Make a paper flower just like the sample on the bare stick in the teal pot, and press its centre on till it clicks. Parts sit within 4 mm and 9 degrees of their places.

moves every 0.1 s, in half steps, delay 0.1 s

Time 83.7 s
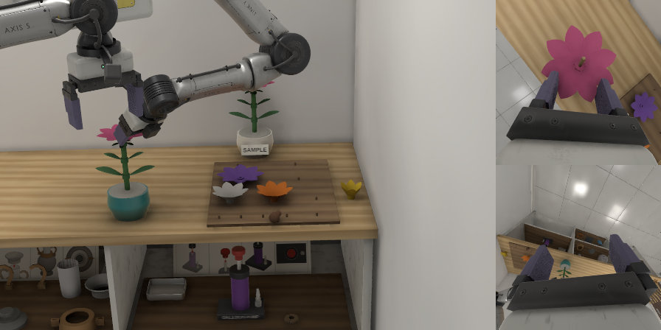C523 R439613566500600500415500447094e359577559 L420676716449571549570501571066e515631730

hold
hold
hold
hold
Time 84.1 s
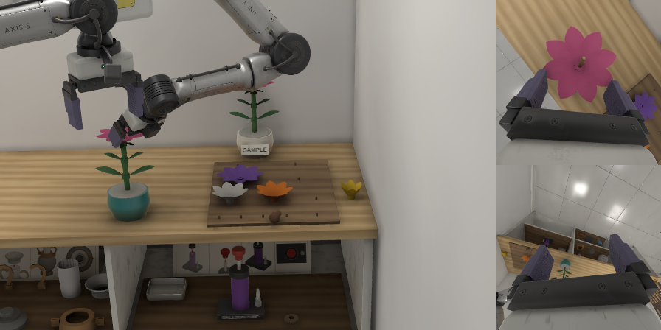C523 R439613566500600500415500447094e359577559 L420676716449571549570501571094e515631730

L501498498
L506486493
L513472489500502500500
L537462485500508500500
L559464487502514501500
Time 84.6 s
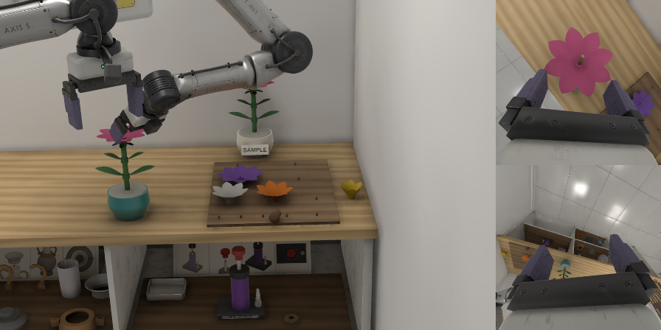C523 R439613566500600500415500447094e359577559 L422672715450571550571501570094e517630729

L581496500501522498500
L593534516500530500500
L597554525500534500500
L599556526500536500500
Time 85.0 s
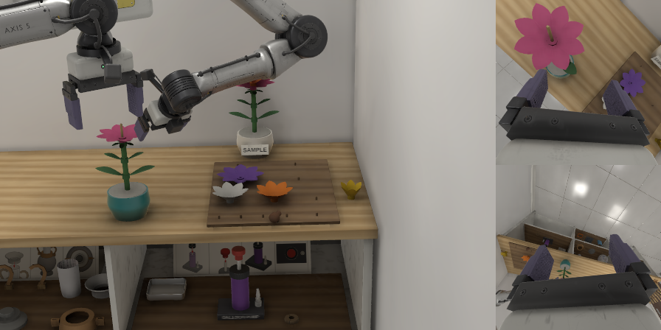C523 R439613566500600500415500447094e359577559 L440674715460571558583501556094e525621729

L597556523500536500500e525468498
L599556524501536498500e522472495
L600554522501534498500
L597554523500534500500
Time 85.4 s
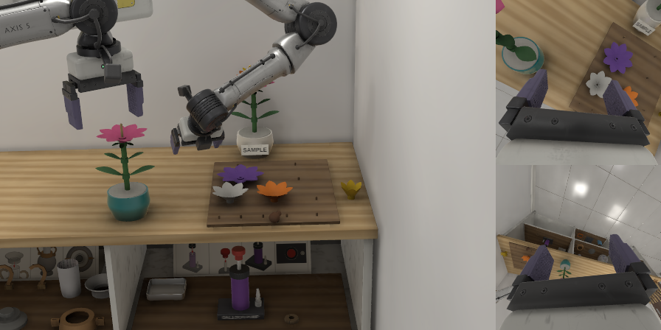C523 R439613566500600500415500447094e359577559 L462686721477571567595500533094e531614729

L597556523500536500500
L600556522501536498500
L598554519501536498500
L598554521498536499500
